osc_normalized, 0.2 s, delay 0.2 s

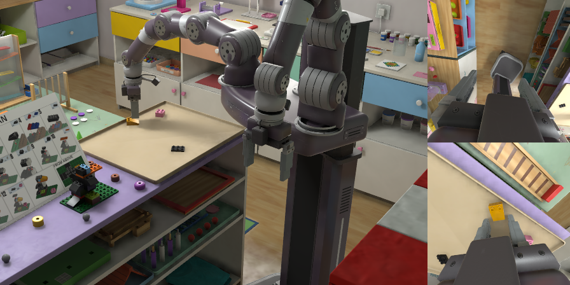R 186 -705 810, 0 1 -100, -42 -91 -1, 40. L 301 280 1075, 0 0 -100, 30 -95 0, 94. Base. Camera 1082 1265 1777, -48 -75 -45, -85 53 1

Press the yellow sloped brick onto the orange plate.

[0.000, 0.000, 0.000, 0.000, 0.000, 0.000, 0.14, 0.000, 0.000, 0.000, 0.000, 0.000, 0.000, -1.00, 0.000, 0.000, 0.000]
